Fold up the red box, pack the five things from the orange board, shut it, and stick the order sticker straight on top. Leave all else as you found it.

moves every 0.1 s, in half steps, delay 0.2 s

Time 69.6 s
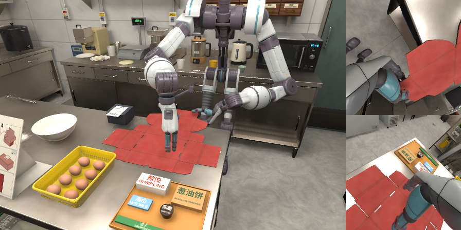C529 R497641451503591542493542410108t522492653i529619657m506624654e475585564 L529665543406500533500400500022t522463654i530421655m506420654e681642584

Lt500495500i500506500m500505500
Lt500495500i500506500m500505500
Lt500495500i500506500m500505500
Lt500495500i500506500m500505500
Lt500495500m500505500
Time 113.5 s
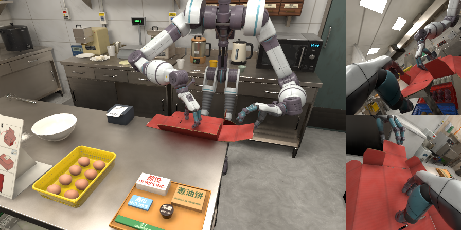C529 R523660515496600508551509414064t521515653i530601655m506601654e439603621 L592650491432571484569570516087t522496653i530388655m506388655e695639601

Ri499505500 L453420516t500499500
L448424515
L453440516
L470458510
L516472490
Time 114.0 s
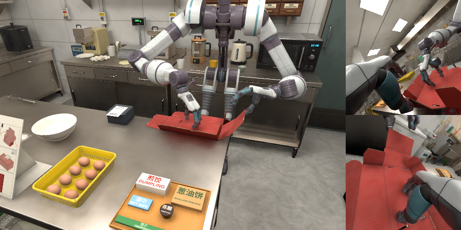C529 R523660515496600508551509414064t521515653i530600655m506601654e439603621 L582628494432571484569570517088t521496653i530388655m506388655e699635594

L557484474499500498500
Rm500499501 L559496474502506487500
L534506482503510472500
Ri500505501 L512508485502512463500
Rm500499500 L501508489504512461500
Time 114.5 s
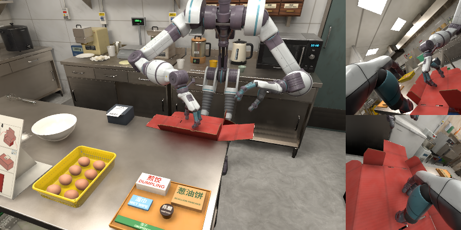C529 R523660515496600508551509414065t521515653i529601654m506601654e439603621 L588621493435575485573566515087t521495653i530388655m506388655e704630590

L485510494504512463500
L470512498504512463500
Ri500505500 L451516500504512463500
Rm500501500 L439516502502512461500
L429516503502512463500
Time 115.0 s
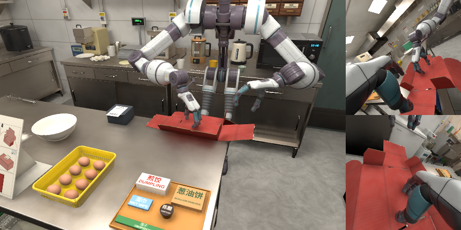C529 R523660515496600508551509414064t521515653i530600655m506600655e439603621 L586625492463593493592538507087t521495653i530388655m506388655e709616571

L423518503502512463500
L417520505502512463500
L415526505502512463500
L420544506502512463500
L428564505504510467500
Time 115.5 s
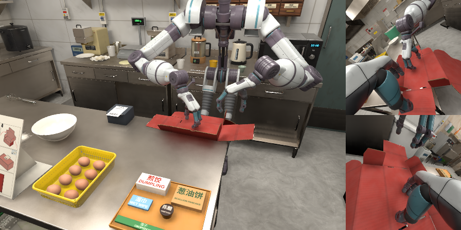C529 R523660515496600508551509414064t521515653i530601654m506600654e439603621 L568630494495600497600505497087t521495653i530388655m506388655e691613548

L451584504503508478500
L473594501501504489500
Ri500504501m500501500 L491594499
L499586498
L501568497
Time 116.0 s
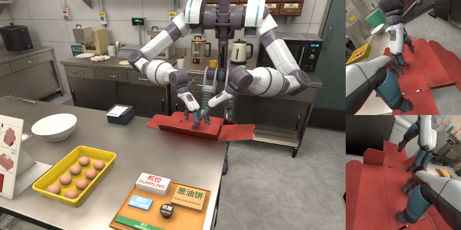C529 R523660515496600508551509414064t521515653i530601654m506600654e439603621 L556649495516599499598484490087t521495653i530388655m506388655e671616538

L500548500
L499524498
L502522499499500498500
hold
Li500497500
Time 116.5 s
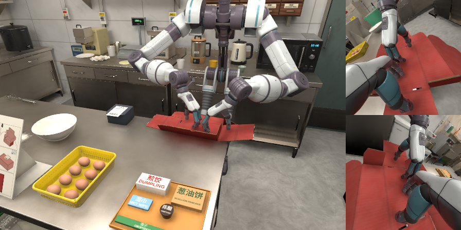C529 R523660515496600508551509414065t521515653i530601655m506601654e439603621 L556659495513599499599487490085t521495653i530390655m506389654e671620543

R496518501t500498500i500506500m500502500
R496502501t500497500i500508500m500503500
R496476499t500498500i500506500m500501500 Li500496500
R492436494t500496500i500508500m500504500e487466479 Lt500501500m500498501
R484402491t500493500m500507500 Li500495500
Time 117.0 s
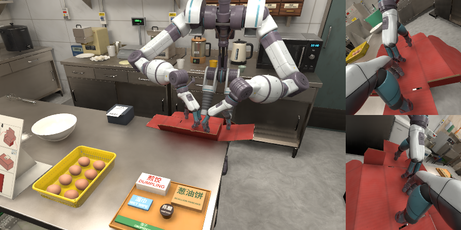C529 R522659516495599509551510414070t521514653i530606655m506603654e439603621 L556659495512599499599488490085t522495653i530391655m506389654e672620543

R473392484501496496500t500490500i500506500m500510500 L502518499m500497501
R462402475502494487500t500488500i500507500m500511500
R447424457500490475500t500491500i500506500m500509500 Li499495499m499497500
R437450445499486466500 Li499494499
R435472438498486463500m500502500
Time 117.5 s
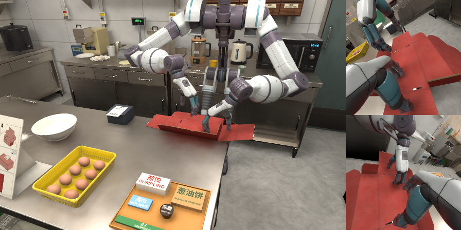C529 R517635512500600509553508416092t521502654i530615655m506614654e434593618 L556659495512599498599488490086t521496653i530390655m506389654e672620543

R435482438495486461500
R436488437495486461500
R436490437495486461500 Li500494500m500497501
R438492436496486463500
R439496438498486463500 Li500493500
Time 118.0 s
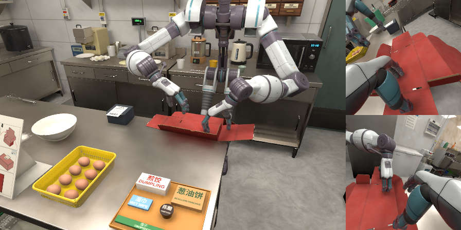C529 R502627498530595508564486424098t521498654i530617655m506618654e434592618 L556659495512599498599488490087t521496653i530389654m506389654e672620543

R442502440498486463500
R447514442497484465500
R457540447497484465500e559514419 Lm499497501
R467564452497486467500
R480580465499490473500 Li499493499
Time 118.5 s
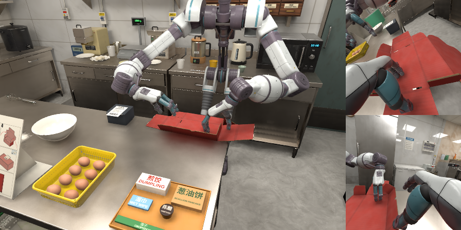C529 R489627483558581511565462434098t521498654i530617655m506618654e444598604 L556659495512599498599487490087t521496653i530389655m506388654e672620543

R492584475499490479500 Li499492499
R498580482499492485500
R500554487501494491500
hold
R499506498
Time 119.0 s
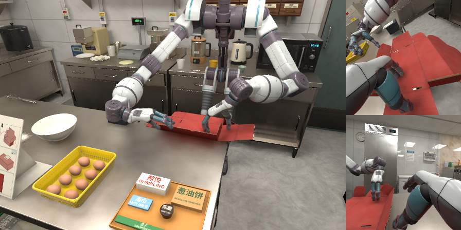C529 R486644477574566514560446441098t521498654i530617655m506618654e462601584 L556659495512599498599488490087t521496653i530388654m506389654e672620543

hold
R501508502501500502500
R504526518 Li500494500
R507544540 Lm499496501
R508538554
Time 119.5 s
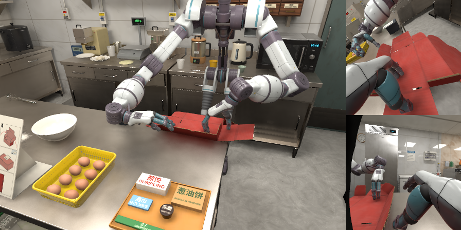C529 R486645477574566515560446441098t521498654i530617655m506618654e465600581 L556659495512599498599488490088t521496653i529388654m506389654e672620543

R510514554e464538580 Li500495499
R516484554497502497500e458532588
R528464552494504494500e459532596 Li501495499
R545452546487506492500e469534595
R561450536480506492500
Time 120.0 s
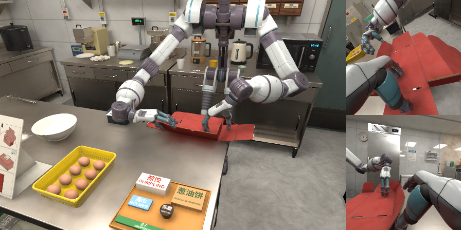C529 R489650489573566515560446441098t521498654i530617655m506618654e457609598 L556659495512599498599488490087t521496653i529388654m506389654e672620543

R575460517475506496500t502500500
R584480499477504499500 Li501496500
R585502476478502503500t503501500
R575522460480500505500e536522475
R555536450484500503500e539514459 Lm499495501
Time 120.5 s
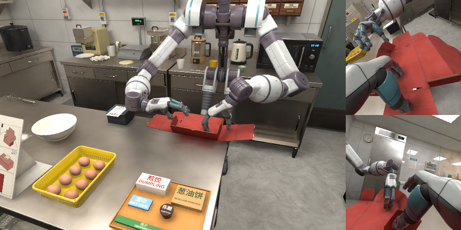C529 R508639495575566499557435450100t521497653i530617655m506618654e454618616 L556659495512599498599488490088t521496653i530387654m506389654e672620543

R532542451 Li501497500
R514530466496500501500
R502512487t499501500
R482482517502500499500 Lm498495501
R465458541508500497500t498501500 Li500498500
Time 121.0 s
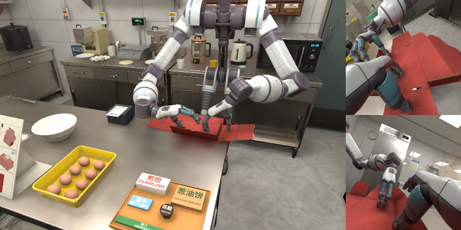C529 R518646485573568493559432456099t523498653i530617655m506618654e463621608 L556659495512599498599488490088t521496653i530387654m506389654e672620543

R438452548515502495500
R419460542520500491500t498502500m500498500e451474536
R421480554513500494500t499505500i500496500m500495500e453480548
R439498576500498500500t500505500m500495500e458492575
R464510599489498504500i500496500m500496500e463504603 Li501498500
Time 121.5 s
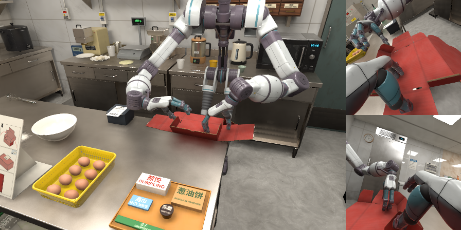C529 R505636496575566499556435449097t521500653i530617655m506617654e454618616 L556659495512599498599488490088t521496653i529388654m506389654e672620543

R478512609481498506500i500499500m500499500e468506617
R483516613479500507500t500506500i500497500m500498500e472504623 Lm498494501
R485516611477500508500t500501500i500498500m500499500e478496623 Li501499500
R485518611477498508500e482490622 Lm499494501
R485518611477498508500e485486619
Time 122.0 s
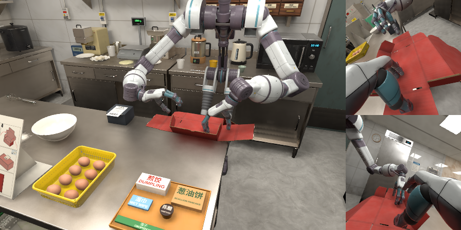C529 R497638522571569490560432458085t521506653i530612655m506612654e444617642 L556659495512599498599488490087t521496653i530388655m506389654e672620543

R485526611479498505500t500498500e491484617
R488536603479498505500t500499500e499484608
R493564572485498505500
R502590537492498503500
R524596502
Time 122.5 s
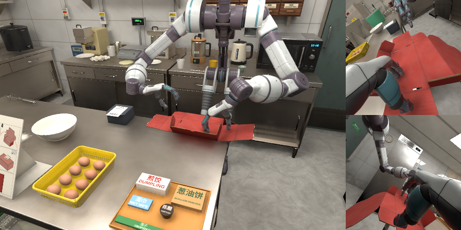C529 R493645549566571475565429472086t521505653i530611655m506612654e441613673 L556659495512599498599488490088t521496653i530388654m506389654e672620543

R546584480e536544475 Li500500501
R567554467e530538469
R575526466e525530473
R554506478e514518485 Lm499494501
R522502490e504504494
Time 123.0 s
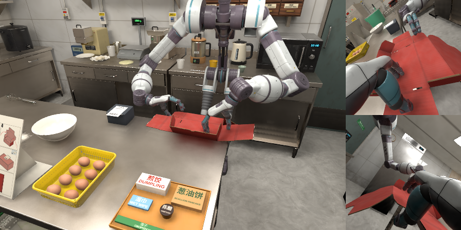C529 R504664547566570474565429474086t521505653i530611655m506612654e449622673 L556659495512599498599488490088t521496653i530388655m505388655e672620543

hold
R497500497 Lm500495501
Li500500499
hold
R499502496
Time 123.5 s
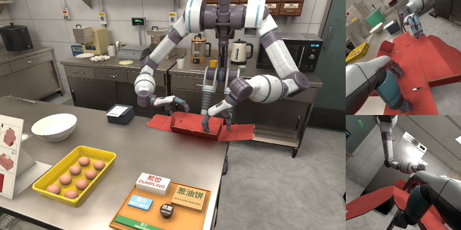C529 R508664545566571474566429474086t521505653i530611655m506612654e451625671 L556659495512599498599488490088t521496653i530388655m505388655e672620543

R498502494
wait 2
Li499500500
Lm500494501
R501486497
R506452498
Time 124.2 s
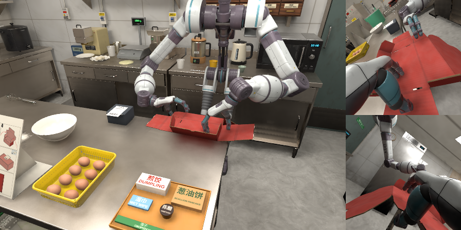C529 R508664545566571474566429474086t521505653i530611655m506612654e451625670 L556659495512599498599488490087t521496653i530388654m506388654e672620543

R511424496
R521416493e475474502
R534424488e478482493
R551434481e490492482 Li499501501
R565456474e504508473
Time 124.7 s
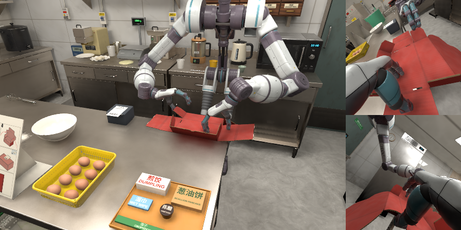C529 R512649544566571474566430474087t521504653i530611655m506612654e448621671 L556659495512599498599488490088t521496653i530388654m506388654e672620543

R573482467e518522464
R573518467t500502500e530534463
R565542461e538540462 Li499501500
R549556464t501503500e540538468 Lm501495501
R531564473e537534477
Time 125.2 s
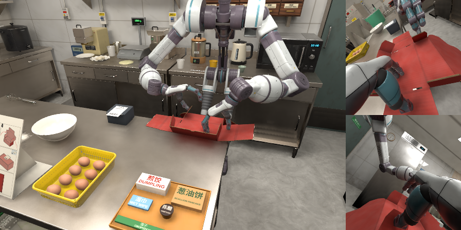C529 R529643537566571475566430474088t521503653i530611655m506612654e449623663 L556659495512599498599488490088t521496653i530388655m505388655e672620543

R515554482e526524489
R504532492
R496500501t498497500
R485460511
R465432522t498494500
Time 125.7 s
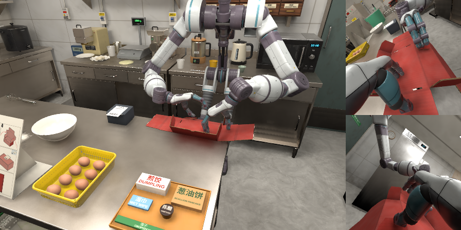C529 R534654533565571475566430474082t523509653i530611655m506612654e456630658 L556659495512599498599488490087t521496653i530388655m506388655e672620543

R444430534t498495500e454456539
R427448540t499497500e456454544
R415466537t501500500e463456546
R408478535t501501500e469460546
R406486534e472462543
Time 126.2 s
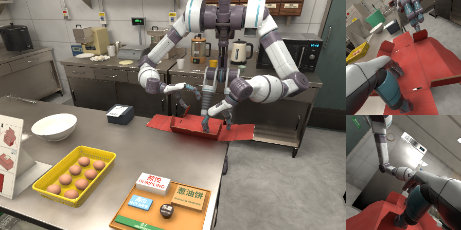C529 R522640540565571474566430474088t521503653i530611655m506612654e448622665 L556659495512599498599488490088t521496653i530388655m506388655e672620543

R407496530500506500500e479464549
R412506519500520500500e487468561 Li499501500
R415516512500532500500e495474571
R418520509502538499500e504480573
R418520507500538500500e509482571
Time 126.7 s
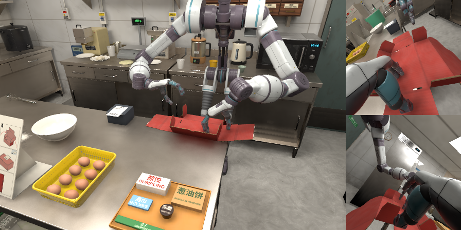C529 R501637547564571470564429470087t521504653i530611655m506612654e442612678 L556659495512599498599488490088t521496653i530388655m506388655e672620543

R420518506500538500500e514486567
R420524506500538500500e517492564
R422528505500540500500
R433542502501536502500
R452566495501528502500
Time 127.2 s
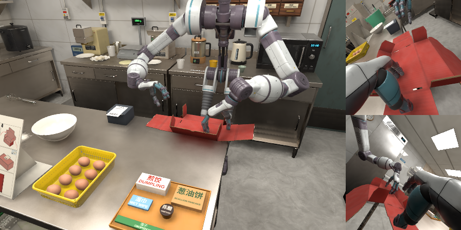C529 R478643549550570449549429449087t521504653i530611655m506612654e444609695 L556659495512599498599488490087t521496653i530388655m506388655e672620543

R477582482500520500500e542548500 Li498501500
R507580466e534552476
R529560448e521544455
R543540433e510536444
R536520437
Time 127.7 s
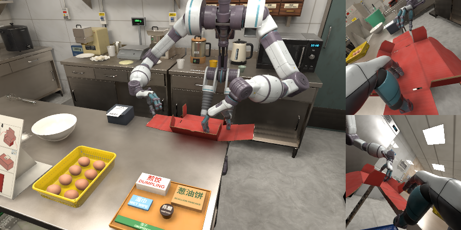C529 R471659545540570441539429441087t521504653i530611655m506612654e453617699 L556659495512599498599488490087t521496653i529389655m506388654e672620543

R519508464 Li499501500
R505502490
Li500501500
Rt500501500
hold
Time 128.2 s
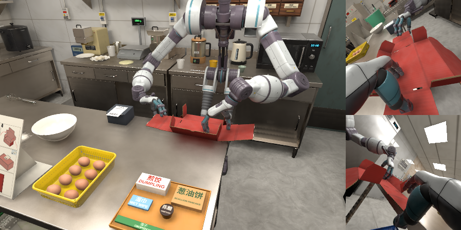C529 R477663535540571441539429441087t521504653i530611655m506612654e454623689 L556659495512599498599488490087t521496653i529389654m506388654e672620543

hold
R500504500 Lm500495501
Li500501500
hold
Li501501500
hold
R499498498
R501466497
R503430497e465462510
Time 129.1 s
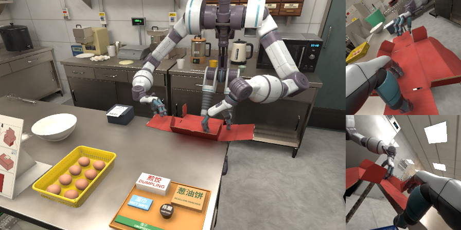C529 R477663535540570441539429441087t521504653i530611655m506612654e455623689 L556659495512599498599488491087t521496653i529389654m506388654e672620543

R509406495e453446510 Lm499495501
R515406493e451444504 Li501500501
R525410487e455448498
R535414484500500500500e457450491
R544416481e456450483 Lm499496501
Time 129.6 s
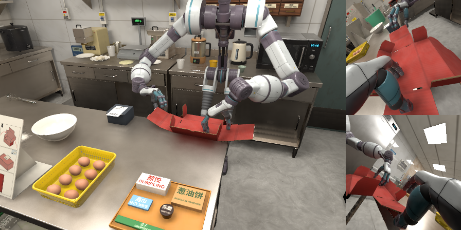C529 R479646535539571441539429441087t521504653i530611655m506612654e446613691 L556659495512599498599488491087t521496653i530389654m506388654e672620543

R550424479e456450475
R544440481e464458474 Lm498496501
R531454485e474468479
R488472502e491482505
R445478519e504490530
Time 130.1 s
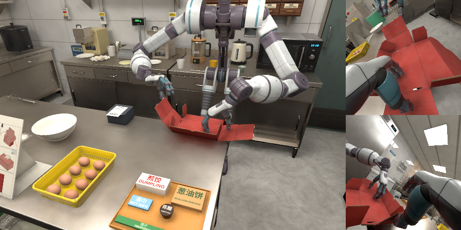C529 R490626531539571441539430441087t521504653i530611655m506612654e435600686 L556659495512599498599488491088t521496653i529389655m506388655e672620543

R432458523e496474537 Li502500500
R449432517e481454524 Lm499497501
R473444507
R491476499
hold
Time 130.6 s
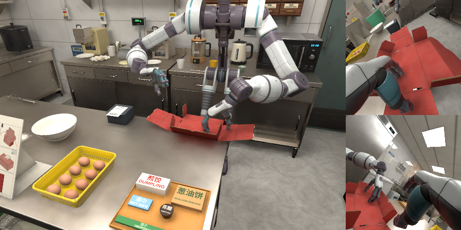C529 R482617534539571441539429441087t521504653i530611655m506612654e432592691 L556659495512599498599488491087t521496653i529389655m505388655e672620543

Li501500500
hold
hold
R513512489504492511500t500503500i500498500m500497500 L486506503503508495500
R527522480509486520500t500507500i500494500m500493500 L468498505503516497500
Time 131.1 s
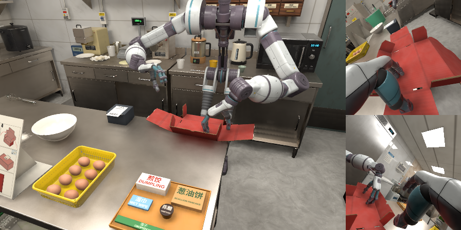C529 R480611534539571441539429441086t521504653i530611655m506612654e430590691 L556659495512599498599488491087t521496653i530389655m505388654e672620543

R531526473511482526500t500510500i500491500m500490500e471468438 L447498505503522503500i500499500
R530528475511482526500t500511500i500489500m500489500e483490438 L436502505504526507500i499500500m501498500
R533528478512482528500t500511500i500489500m500489500e489504436 L432504506505530509500
R533528480512482528500t500510500i500489500m500489500e492506433 L434506503504532511500i499500500m501501499
R535526478512482528500t500509500i500489500m500489500e496510432 L435508490504532513500
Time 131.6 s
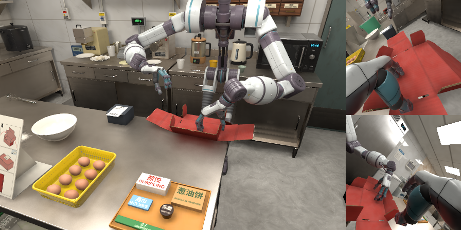C529 R485617530533580450556441442068t521513653i530603655m506602654e425585680 L546659496509600498597491477089t521496653i531388655m505385655e663620540

R535526478511482526500t500509500i500489500m500489500e501514428 L439508474504530513500m500501499
R535530478513482525500t500509500i500494500m500495500 L449510460503522509500m500501500
R532528476511482526500t500503500i500495500m500495500 L460506450502512506500m500501500
R535526478512482528500t500505499i500494499m500497499 L473500439m500501500
R537528479512482528500t500499500i500498500m500499500 L485502436
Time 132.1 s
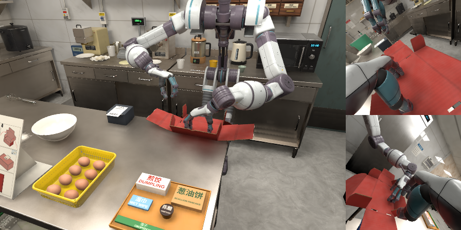C529 R494624525520591463577462448038t522528653i530586655m506586654e425589662 L530660492499600501588501452088t521496653i530388655m506387654e645619534

R537528477512480528500t500503500m500499500 L490502434498498501500t499500500
R537528477511482526500t500505499i500497499m500498500 L488502434498496501500
R535528478511482526500t500501500i500501500m500500501 L490504432
R533528480511484526500t500501500m500501500 L488502432
R521516487508488516500t500499501m500501500 L490504434498498501500
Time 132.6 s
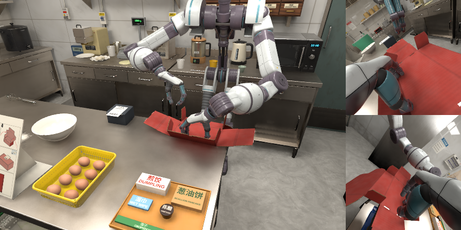C529 R501631520504596473590485459032t522531653i529583655m506584654e429594642 L525660478498600502587503451088t522496653i530388655m506388654e633613528

R508506493 L495502441497496499500t499499500
L524500477496490493500
L553494520494484487500
L576492544493480485500
L576494544493480485500
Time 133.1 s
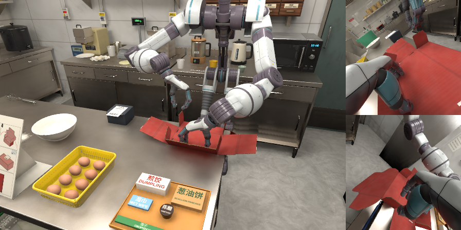C529 R506635517493597479594500467031t522532653i530584655m506584654e432596631 L523660461499600501588501453087t522496653i530388655m506388654e625606524

L550510529495486491500
L522526514
L503528503
L503526501
hold
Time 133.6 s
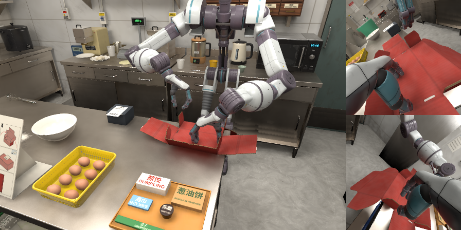C529 R506635517493597478594500467031t522532653i530584655m506584654e432596631 L539659469508600496594491467087t521495653i530388655m505388654e644612528

hold
Lm501499501
hold
hold
R497498497 Lm501499502
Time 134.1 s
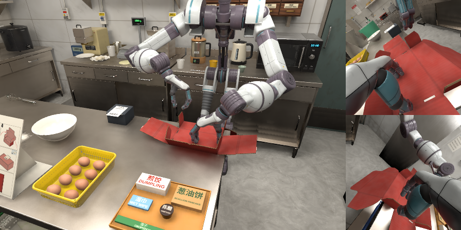C529 R506635517493597478594500467031t522532653i530584655m506584654e432596631 L538660469506600497594493467086t521495653i530389654m506389654e644613529

Li501499500
Lm501498502
hold
Li500498501
R501514497
R502534499500502500500 Li500498500m500497502
